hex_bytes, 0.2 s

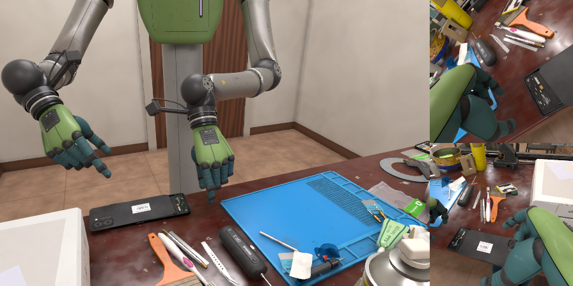R -213 272 521, 58 79 20, 32 1 -95, 59, tips 15 -4 125, 15 97 125, 7 44 74, -10 40 66, -22 39 59. L -13 354 541, 2 100 0, -32 0 95, 26, tips 15 -18 124, 15 -76 125, 6 -43 74, -10 -40 66, -21 -39 59. Camera 382, 1 41 91, 100 -2 0

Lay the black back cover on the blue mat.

800800800800800800612800800800800800800800800800800800800800800800800800800800800800B20800800800800800800800800800800800800800800800
